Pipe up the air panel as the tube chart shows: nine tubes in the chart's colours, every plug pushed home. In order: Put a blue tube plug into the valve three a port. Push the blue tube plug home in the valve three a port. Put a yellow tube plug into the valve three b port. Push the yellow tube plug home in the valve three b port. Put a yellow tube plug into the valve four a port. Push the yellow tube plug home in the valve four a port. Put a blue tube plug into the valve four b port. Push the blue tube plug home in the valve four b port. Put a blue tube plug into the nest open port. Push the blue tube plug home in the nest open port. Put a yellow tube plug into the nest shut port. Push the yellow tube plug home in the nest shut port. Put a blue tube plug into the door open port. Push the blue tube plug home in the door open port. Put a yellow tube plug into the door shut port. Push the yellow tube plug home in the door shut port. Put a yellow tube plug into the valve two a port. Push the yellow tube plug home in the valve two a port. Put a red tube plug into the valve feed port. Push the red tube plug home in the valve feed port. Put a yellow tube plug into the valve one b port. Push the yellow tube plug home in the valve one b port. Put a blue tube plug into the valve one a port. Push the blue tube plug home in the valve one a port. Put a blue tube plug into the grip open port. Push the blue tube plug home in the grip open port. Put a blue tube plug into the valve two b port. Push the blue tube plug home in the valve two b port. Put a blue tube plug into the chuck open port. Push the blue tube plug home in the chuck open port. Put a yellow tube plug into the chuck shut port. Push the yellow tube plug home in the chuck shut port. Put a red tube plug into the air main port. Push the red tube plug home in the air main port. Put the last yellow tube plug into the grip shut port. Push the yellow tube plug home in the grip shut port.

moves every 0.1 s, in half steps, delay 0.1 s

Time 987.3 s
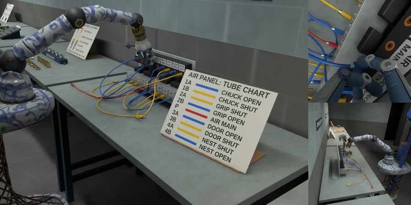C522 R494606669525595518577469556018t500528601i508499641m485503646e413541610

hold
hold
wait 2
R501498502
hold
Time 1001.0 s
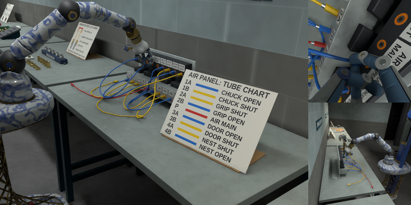C522 R495606672541586529570450550023t500528602i509484637m489496642e409534604

R517502513
hold
hold
hold
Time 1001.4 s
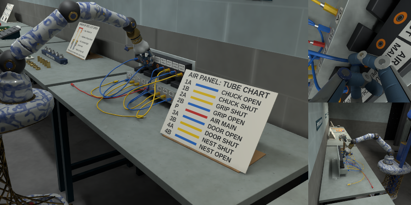C522 R496606673541586529570450550024t500528602i508482635m488496642e409534605

R515502512
R517502513
R517502513
hold
hold
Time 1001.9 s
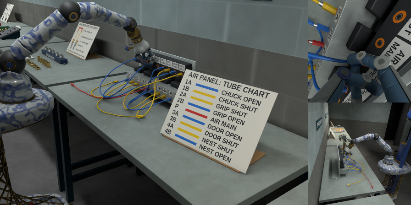C522 R496606673541586529570450550025t500528602i507480634m488497642e409535605

hold
R515502512
R517502513
hold
hold
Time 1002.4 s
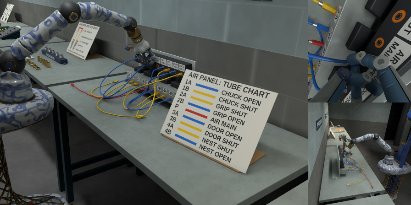C522 R496605673541587529571450550025t500528602i507480634m488497642e410535605

R518502515
R520500516
R520502514503498497500
R520502514
hold
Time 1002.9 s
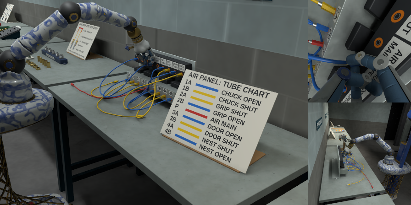C522 R496605673541586529571450550026t500528602i506480633m487497642e410535606

hold
R500502500
R486502490
R486502490
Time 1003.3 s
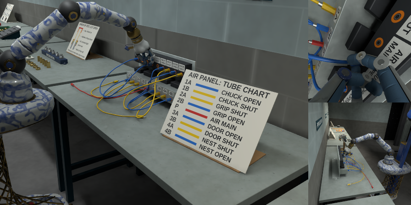C522 R496605673542586529570449550023t500528602i507483636m488501643e409534605

R494500496t500500498i483510494m519496489
Rt500500499i482506491m519492488
Ri482505491
Rt500500501
hold
Rt500500501i502505503m500501498
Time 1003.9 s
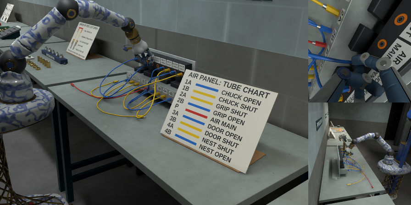C522 R494606672542586530570448550020t500529601i507488639m489506645e407531603

Ri513507505m491505499
Ri513507504
Rt500500499i513507503m490505499
Ri510511504m497502502
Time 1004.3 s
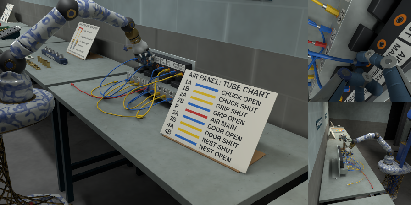C522 R494606672542586530570448550030t500528602i519495642m481510643e407531603

Ri502511504m501500503
Ri497510503m503499503
Ri495507501m503499501
Rt500500501i496504500
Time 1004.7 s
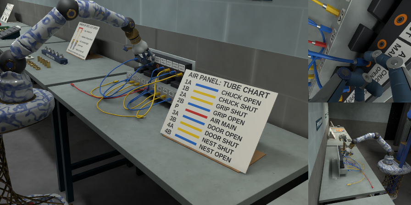C522 R494606672542586530569448550031t500528601i520506646m482510646e407531603

hold
Ri498501500
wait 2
R492504494
R484508491
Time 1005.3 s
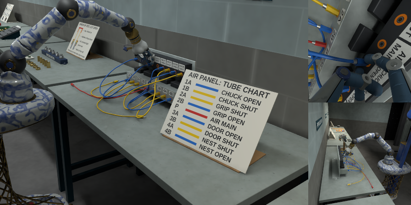C522 R494606671542586530569448550029t500529602i517509646m483510646e407531603

R482508489
R486506490
R492504494
hold
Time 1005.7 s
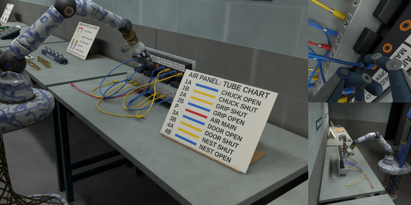C522 R491607670542585530569448550029t500528602i516509646m483510646e405529601

R500500500
hold
Ri491495500m509495500
Ri485492494m515492495
Ri484491493m515491494
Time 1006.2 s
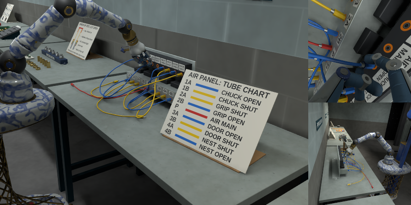C522 R491607669542586530569448550027t500529602i515509646m484509646e405529601

Ri481491488m518490488
Ri481493487m519492488
Rm519494488
Ri482496489m519495489
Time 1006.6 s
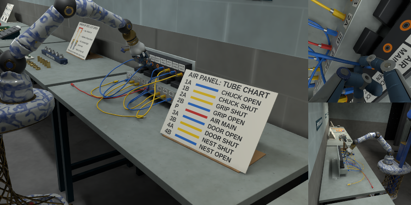C522 R491607670542586530569448550016t500528602i508502644m489503645e405529601

Rt500500499
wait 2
R503500503
R511500507
R517500511
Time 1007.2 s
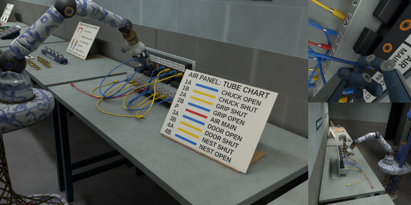C522 R492607670542586530570448550016t500528601i508500643m489501644e405529602

R518502515
R520502516t500500501m518501491
R520502516i484505493m517504493
R522502516i485508495m516507495
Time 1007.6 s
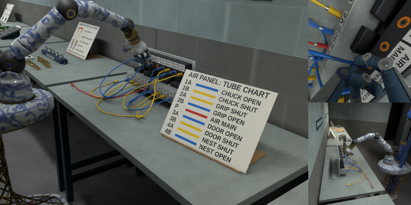C522 R494607671542586530570449550020t500528602i508491639m489492641e407532603

R523502517t500500499i483507494m519506493
hold
hold
hold
